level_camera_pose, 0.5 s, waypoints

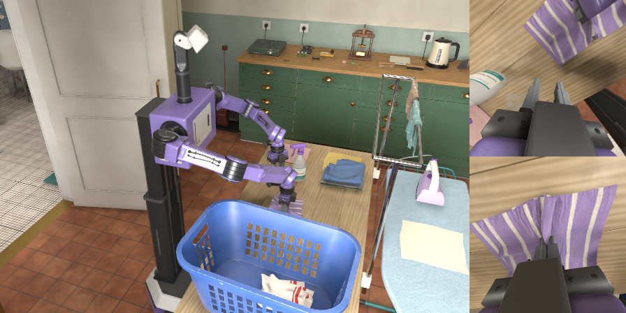R 233 1216 1454, 0 100 0, -34 0 -94, 6. L 211 1114 1631, 6 99 -12, -90 0 -43, 31. Base. Camera 2032, 0 53 85, 100 1 0
R558804614500600500466500406006 L553779658506599488410500457031 B500500500

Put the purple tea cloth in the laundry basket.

R557758612500600500471500404006
